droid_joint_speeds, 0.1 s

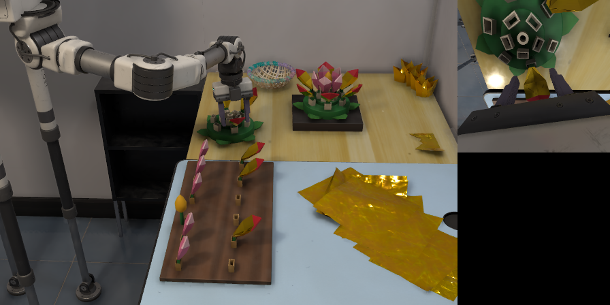R joints 26 88 -99 102 81 -86 -36, 713 192 71, 8 -9 -99, 92 40 3, 62. Torso joints 613. Base. Camera 999 -1337 942, -17 83 -54, 98 18 -3

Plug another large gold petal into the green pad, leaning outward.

[0.00, 0.02, 0.04, 0.01, 0.03, -0.03, 0.00, 0.43, 0.002, 0.000, 0.000, 0.00]
